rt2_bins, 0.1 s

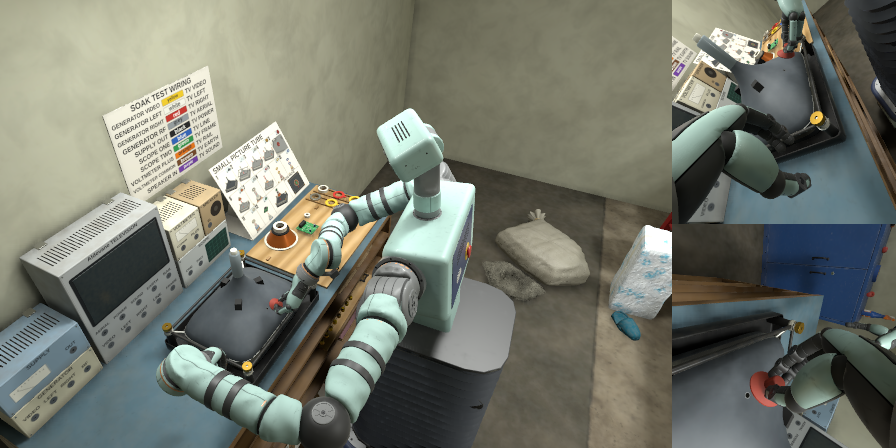R 364 206 937, 72 -4 -69, -19 95 -25, 6, tips 13 29 104, 19 47 106, 5 48 105. L 378 465 953, -1 0 -100, -37 93 0, 36, tips 13 -15 104, 20 -63 106, 6 -64 105. Base. Camera -99 873 1868, 32 -71 -63, -91 -41 0

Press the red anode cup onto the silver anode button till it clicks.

0 128 128 128 128 128 128 255 128 128 128 128 128 128 128 128 128 128 128 128 128 128 128 141 128 128 128 128 128 128 128 128 128 128 128 128
